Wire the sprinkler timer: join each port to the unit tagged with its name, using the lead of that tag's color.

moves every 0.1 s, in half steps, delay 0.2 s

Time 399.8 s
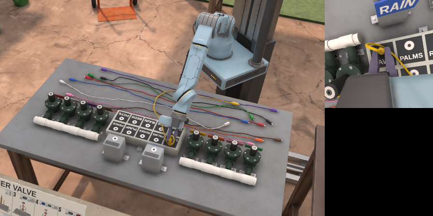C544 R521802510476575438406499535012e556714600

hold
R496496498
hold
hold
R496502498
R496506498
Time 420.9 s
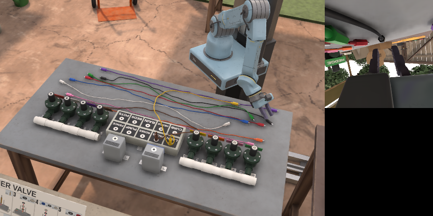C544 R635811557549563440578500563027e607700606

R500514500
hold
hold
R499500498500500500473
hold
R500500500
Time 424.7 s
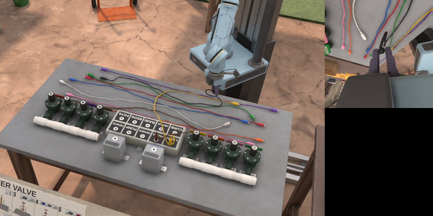C544 R568783568509599494458509590013e582677629

R416492487489470518500
R417492484487470517500
R415494483487470517500
R413496482485470516500
R411496480485468516500
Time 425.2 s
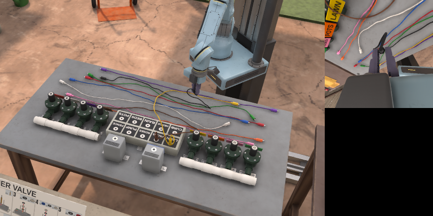C544 R544780565496598483432510573013e572678630

R410496479485470516500
R414496474485470516500
R414498471483470515500
R415500468484470512500
R414502464484468512500
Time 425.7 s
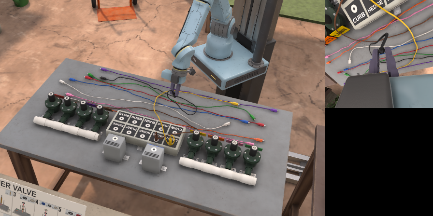C544 R520779559489594467413507548013e555682632

R415506455484468512500
R415510445481470509500
R422514433480470507500
R425520428481472504500
R435528431484476502500
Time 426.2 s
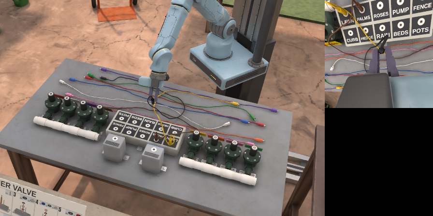C544 R497781546492586449402503520013e531696633

R441536436487480502500
R449544443488484501500
R459548451493490500500
R470548465496494501500
R485536476
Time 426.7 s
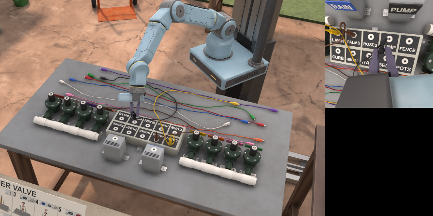C544 R480789529502578438400502500013e515721626

hold
R500504497
hold
hold
R500502497
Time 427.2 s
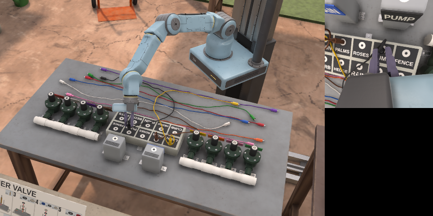C544 R476795526502578437400501498013e514728624

R499506496
R499510496
R500512497
R502512499
R500510500
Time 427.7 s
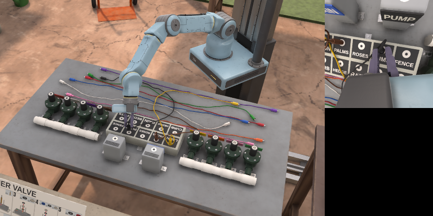C544 R476797525502578437400501498013e514729623

R500510500
R500512500
R500516500
R500522500
R502524499
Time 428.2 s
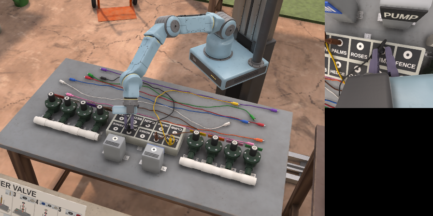C544 R476798525502577436400501498013e513730623

R502524499
R502528499
R502530499
R502530499
R502534499
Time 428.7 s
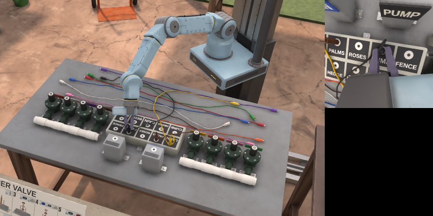C544 R476800525502577436400501498013e513731623

R502538499
R499504498502500499500
R499502498503500498500
hold
hold
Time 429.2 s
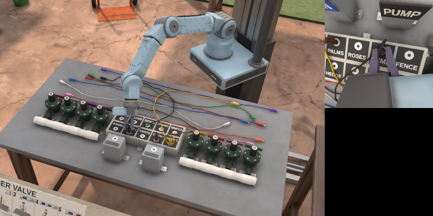C544 R476801525502576436400501498013e513731623

hold
hold
R502500499503500498500
R502498499
hold
hold
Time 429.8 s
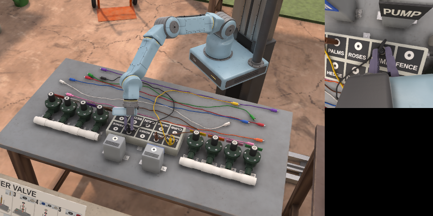C544 R476801525503578437400502498013e513732623

R502498499500500500513
hold
R500498500
hold
hold
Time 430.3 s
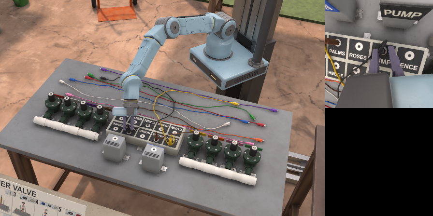C544 R476800525503578437400502498026e513731622

hold
R504480512501498502500
R506456525502496503500
R505430531507492510500
R498424531513488515500
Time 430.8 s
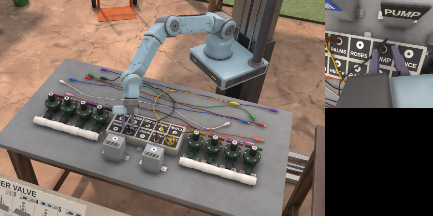C544 R477796527503578438400501497027e514726625

R486438535519482519500
R470462544523478521500
R460484547524478522500
R458492548522478523500
R455496550522478523500
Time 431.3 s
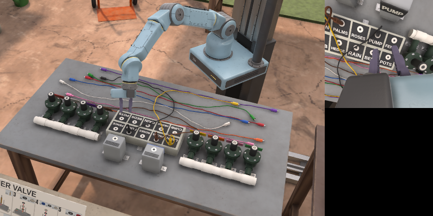C544 R472782538497588452403485479027e518716627

R452498553522478523500
R452502553522478523500
R452504553522478523500
R450506554522478523500
R448506555522478523500
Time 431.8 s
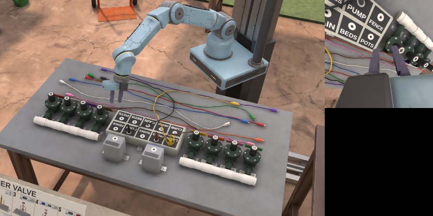C544 R459782552485594469415472455027e517715629

R449506552524478522500
R447508553524478522500
R449508552521478522500
R447508553522478523500
R449508552522478523500
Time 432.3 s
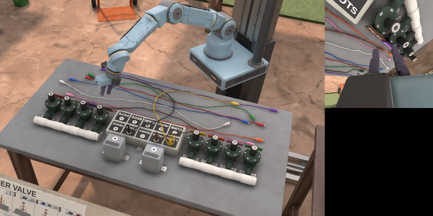C544 R445785567470594484434467432027e515715631

R451512551522478523500
R448510551522478523500
R448512548521478522500
R447514549521478522500
R447516549522478523500
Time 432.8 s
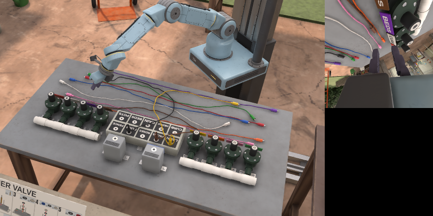C544 R431787581452588494458471414027e514715634

R447518543520478525500
R448522541520478525500
R448526541522478523500
R447530536522478523500
R446538532522478523500
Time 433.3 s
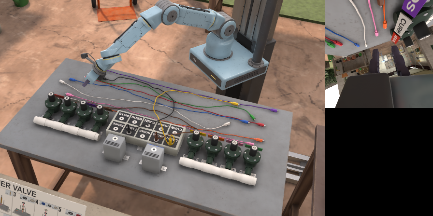C544 R416793593435576499482484403027e511719634

R450544527521480522500
R459544515516482518500
R469540508512486513500
R484522502506494508500
hold
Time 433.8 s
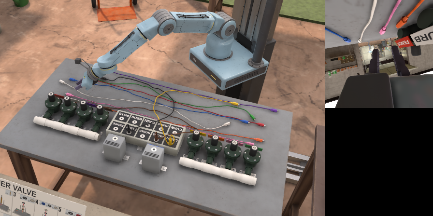C544 R404805599423563498501499400027e508731629

hold
hold
R488510497500504500504
R475520493502508499500
R465532493502510499500
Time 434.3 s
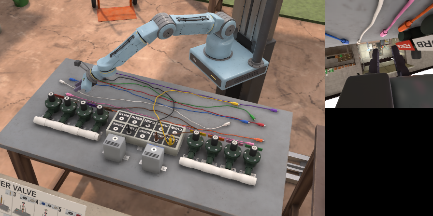C544 R403806599422562499501500400027e508734629

R467534492500510500500
R476536495500508500500
R489532498
R497524500
R497520500
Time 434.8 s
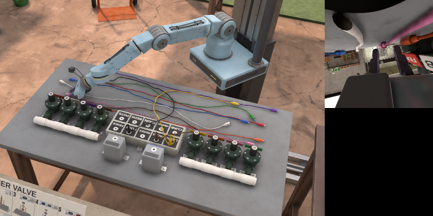C544 R396815598422563506493500400031e502752631

R497512500
R498514501500500497471
hold
hold
hold
